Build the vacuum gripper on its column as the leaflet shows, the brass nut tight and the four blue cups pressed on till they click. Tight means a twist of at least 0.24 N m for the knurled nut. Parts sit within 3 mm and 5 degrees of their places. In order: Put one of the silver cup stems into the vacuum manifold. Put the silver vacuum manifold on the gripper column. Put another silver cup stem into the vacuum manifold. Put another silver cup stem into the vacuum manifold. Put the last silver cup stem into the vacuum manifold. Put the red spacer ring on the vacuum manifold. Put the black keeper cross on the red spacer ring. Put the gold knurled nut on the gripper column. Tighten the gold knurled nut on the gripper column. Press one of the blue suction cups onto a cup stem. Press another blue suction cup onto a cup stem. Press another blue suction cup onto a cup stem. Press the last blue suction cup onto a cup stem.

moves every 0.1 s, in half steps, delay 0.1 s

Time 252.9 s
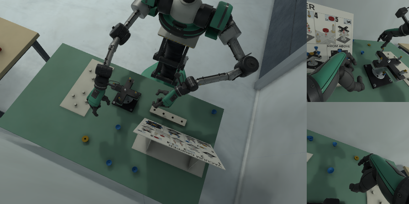C567 R452717325511598485439495421046t515505624i515589625m506543574r490540566l479539559e468697433 L520720345429564529538500592024t516480607i517426607m507456574r491460566l479461559e644689382

R501500513500502500500 L503500507500504500500 B505493506
R502500515500504500500 L504498509 B505492507
R505500515e488504511 L505498508500504500500 B506491508
R504500517500504500500 L506500509 B506490509
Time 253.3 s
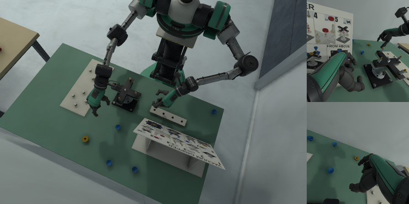C567 R452718325511598485439495421046t515505624i515589625m506543574r490540566l479539559e463699433 L519721345429564529538500592024t516480607i517426607m507456574r491460566l479461559e643689383

R503496518500504500500 L506498509500504500500 B506490509
R503502521 L506502509500504500500 B506489509
R505500522501504498500 L507498511500504500500 B507489510
R506498520500504500500 L507500511500504500500 B508488511
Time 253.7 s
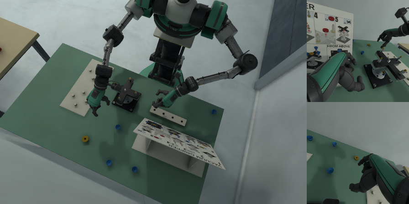C567 R452718325511598485439495421046t515505624i515589625m506543574r490540566l479539559e456701432 L519720345429564529538500592024t516480607i517426607m507456574r491460566l479461559e642689385

R503500521502504501500 L508500510500504500500 B508488511
R505500522502504501500 L509500513500506500500 B508487511
R506500525501506498500 L509500513500506500500 B508486512
R507498526 L510498514500506500500 B509486512
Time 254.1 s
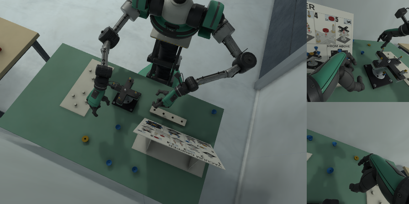C567 R452718325510598485439495421046t515505624i515589625m506543574r490540566l479539559e450704430 L519721345429564529538500592024t516480607i517426607m507456574r491460566l479461559e641688388

R505500527500506500500 L508498514 B509486512
R506500525500506500500 L509500513500506500500 B509485512
R506500525 L510502511 B509485513
R505498527500504500500 L509498513500506500500 B510485513
